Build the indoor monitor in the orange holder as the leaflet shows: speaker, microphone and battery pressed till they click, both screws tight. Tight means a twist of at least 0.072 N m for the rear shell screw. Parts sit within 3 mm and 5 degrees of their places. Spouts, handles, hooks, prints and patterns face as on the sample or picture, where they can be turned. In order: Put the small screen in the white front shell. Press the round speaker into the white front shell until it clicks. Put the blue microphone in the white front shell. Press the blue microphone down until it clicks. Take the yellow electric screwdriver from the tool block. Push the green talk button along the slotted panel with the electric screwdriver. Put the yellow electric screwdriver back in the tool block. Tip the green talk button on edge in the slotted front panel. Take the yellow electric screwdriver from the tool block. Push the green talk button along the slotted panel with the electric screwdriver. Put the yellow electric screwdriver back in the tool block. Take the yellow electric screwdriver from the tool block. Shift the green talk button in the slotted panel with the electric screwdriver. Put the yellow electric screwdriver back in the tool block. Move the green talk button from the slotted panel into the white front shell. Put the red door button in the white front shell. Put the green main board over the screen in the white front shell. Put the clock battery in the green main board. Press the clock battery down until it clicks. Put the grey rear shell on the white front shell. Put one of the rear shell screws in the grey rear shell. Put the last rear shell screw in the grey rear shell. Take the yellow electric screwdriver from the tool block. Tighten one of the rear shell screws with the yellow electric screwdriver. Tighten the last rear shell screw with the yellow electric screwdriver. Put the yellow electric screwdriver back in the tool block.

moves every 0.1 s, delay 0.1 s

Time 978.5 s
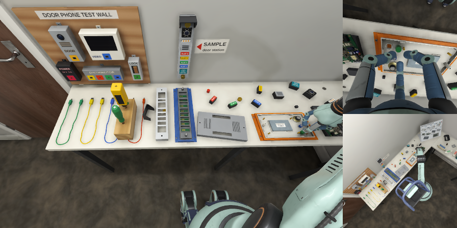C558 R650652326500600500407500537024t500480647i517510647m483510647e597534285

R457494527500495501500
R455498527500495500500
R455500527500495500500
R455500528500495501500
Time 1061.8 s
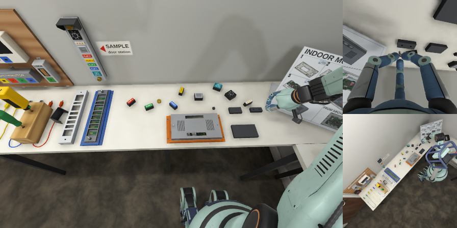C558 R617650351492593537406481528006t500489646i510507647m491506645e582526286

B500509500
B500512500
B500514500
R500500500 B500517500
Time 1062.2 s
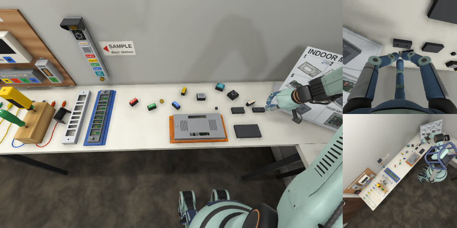C558 R617650351492593537406481528006t500489646i510507647m491506645e583526286

B499520500
B499522500
B500525500
B500527500
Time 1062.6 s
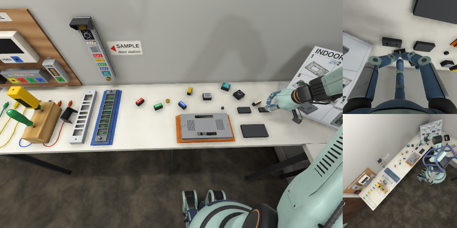C558 R617650351492593537406481528006t500489646i510507647m491506645e584526286

B500529500
B499531500
B499533500
B499534500
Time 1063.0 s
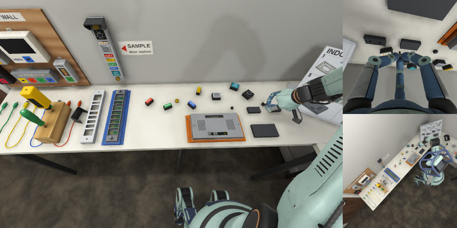C558 R617649351492593537406481528006t500489646i510507647m491506645e583526286

B500536500
B500537500
B500538500
B499538500
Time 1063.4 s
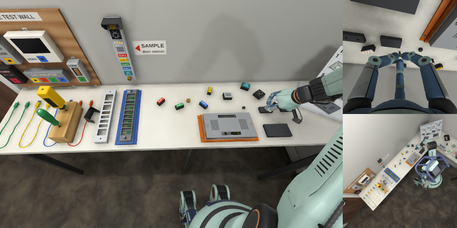C559 R617649351492593537406481528006t500489646i510507647m491506645e583526286

B499539500
B499539500
B500540500
B500540500
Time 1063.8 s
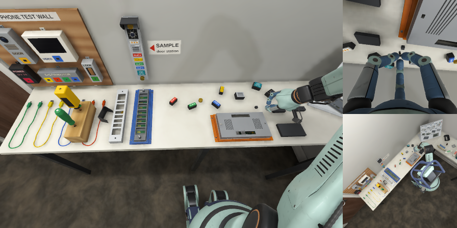C558 R617649351492593537406481528006t500489646i510507647m491506645e583526286

B499539500
B499538500
B499537500
B500536500
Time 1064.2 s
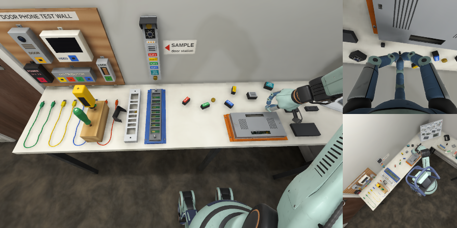C558 R617649351492593537406481528006t500489646i510507647m491506645e583526286

B500535500
B499534500
B499532500
B500531500
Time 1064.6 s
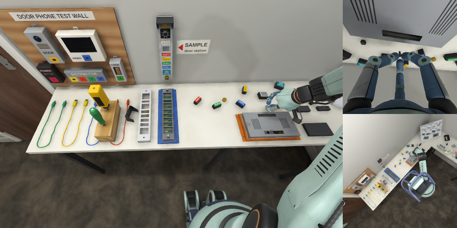C558 R617649351492593537406481528006t500489646i510507647m491506645e583526286

B500529500
B500526500
B499524500
B499521500
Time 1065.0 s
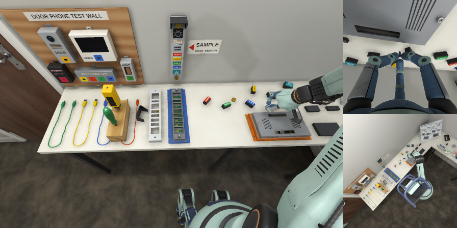C558 R617649351493593537406481528006t500489646i510507647m491506645e584526286

B500519500
B500516500
B500513500
B500510500
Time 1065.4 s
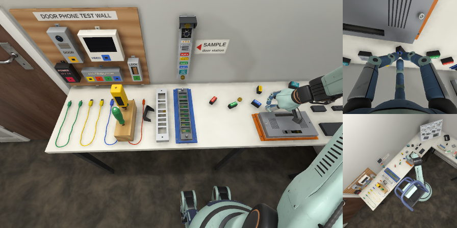C559 R617649351492593537406481528006t500489646i510507647m491506645e583526286

B500508500
B500505500
hold
hold
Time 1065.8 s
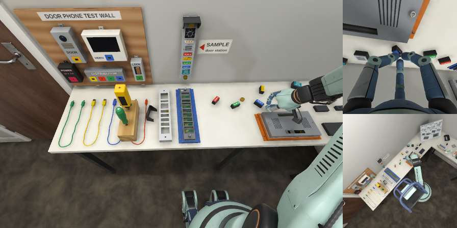C558 R617649351493593537406481528006t500489646i510507647m491506645e583526286

hold
hold
hold
R505500498500501500500
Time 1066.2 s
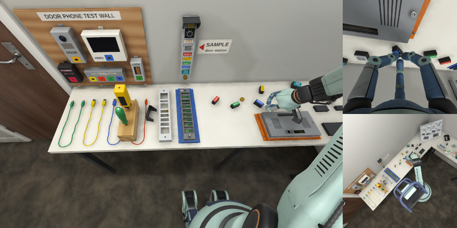C558 R617649351492593537406481528006t500489646i510507647m491506645e583526286

R512500496500502500500
R522500493501504501500
R532501490501506502500
R543501487502508502500
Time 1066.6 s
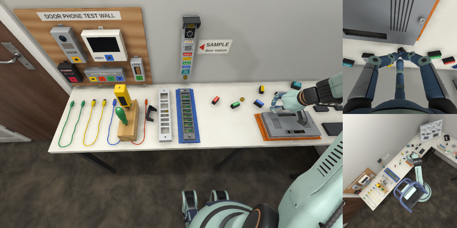C558 R626650348493592538408479534006t500489646i510507647m491506645e587528285

R549501485502509502500
R552500484502510502500
R553500483502510502500
R552501483502509502500
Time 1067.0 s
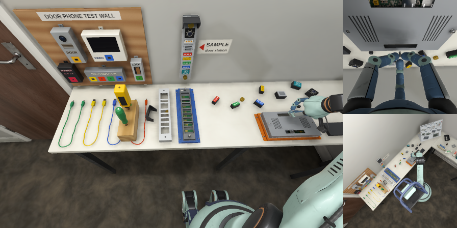C558 R648650341496591542415475546006t500489646i510507647m491506645e598532281

R550501484502509502500
R544501486502508501500
R536502489502507501500
R524503493501505501500
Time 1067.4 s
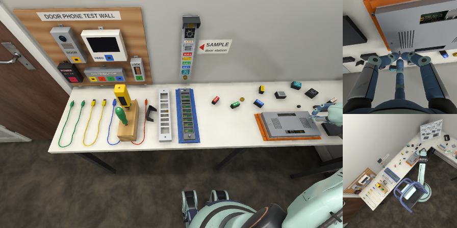C558 R666650336498589545421471554006t500489646i510507647m491506645e607537278

R514504496501503500500
R506502498
hold
R500500500
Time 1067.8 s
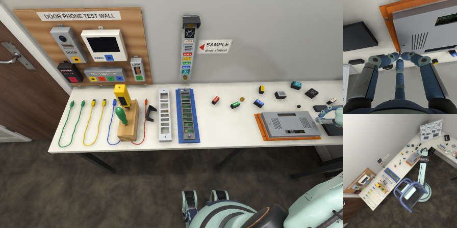C558 R671651334499589546423470557006t500489646i510507647m491506645e611540277

hold
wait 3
R498501500
R496503500500500501500
R495505500
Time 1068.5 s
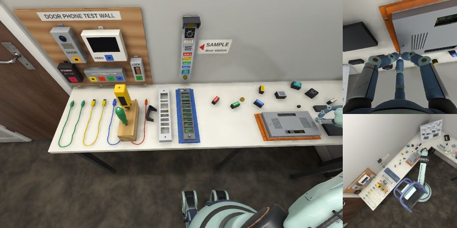C558 R671652334499589546423470557006t500489646i510507647m491506645e611540277

R495505499
R496504499501500500500
R497503500
R498503500
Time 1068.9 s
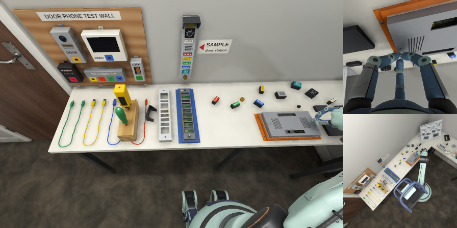C558 R669654334499588547423469556006t500489646i510507647m491506645e611540278

hold
hold
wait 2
R499501499500500501500
R499502499
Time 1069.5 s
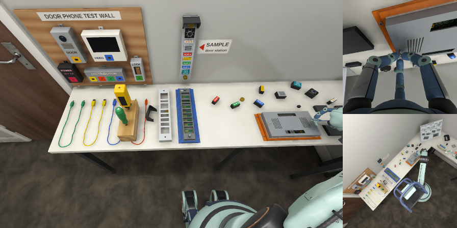C558 R668654334498588547424469556006t500489646i510507647m491506645e611540278

R500503500
hold
R500502500
hold
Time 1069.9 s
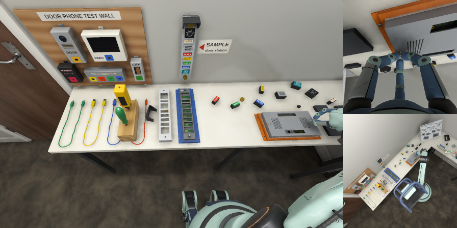C558 R668655334498588547424468556006t500489646i510507647m491506645e611541278

R500501500
hold
hold
hold
hold
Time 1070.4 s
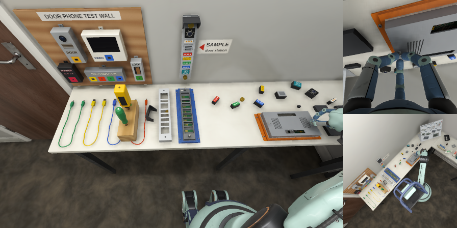C558 R668656334498588547424468556006t500489646i510507646m491506645e611541278

hold
R501500500
R501501500
hold
R500501500
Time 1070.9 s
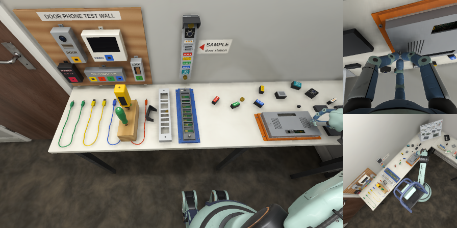C558 R669656334498588547424468556006t500489646i510507646m491506645e611541278

hold
hold
hold
hold
R500499500
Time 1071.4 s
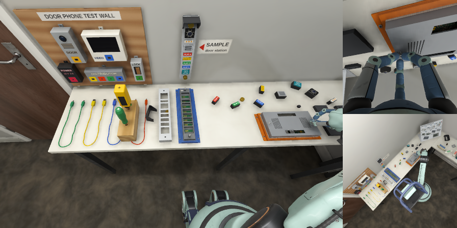C558 R669656334498588547424468556006t500489646i510507646m491506645e612542278

R500497500501500499500
R499498500502500495500
R499499500502500493500
R499499500501500495500
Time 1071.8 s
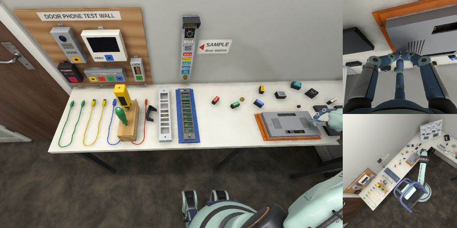C558 R668655334503587549422472556006t500489646i510507646m491506645e610539278

hold
Ri499497499m501499500
Ri499498499
hold
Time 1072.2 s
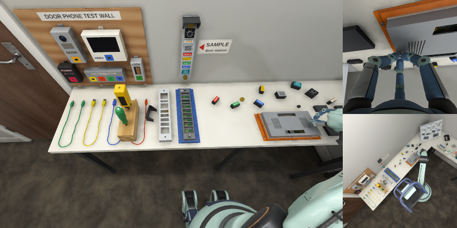C558 R668655334504587549421473555004t500490646i509506646m491505645e609539278

hold
hold
R501500500
R502500500
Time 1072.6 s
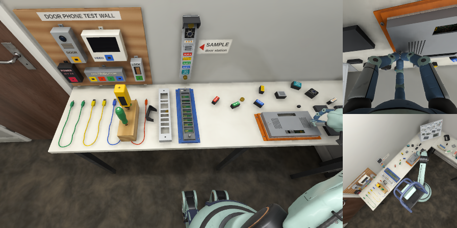C558 R668655334504587549421473555003t500491646i508505645m492505645e609539278

R503500500
R503500500
R502501500t500499500i500500501
Rt500501500i499500500
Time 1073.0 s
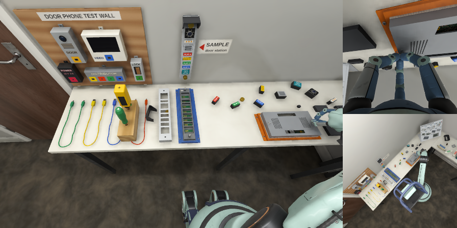C558 R670655334504587549421473556002t500491646i508505645m492505645e610540278

R500502500t500501500
R499502500m501500500
Rm501499500
Rm500500501
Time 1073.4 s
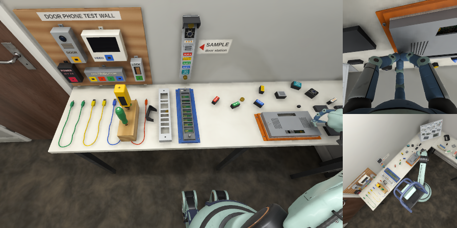C558 R669656334504587549421473555001t500491646i507504646m492505646e610540278

Ri499499500m501500500
hold
Rm501499499
hold
Rt500499501i501500501m499500501
hold
Rm500500501
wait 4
R500498500
R500497500
R500496500
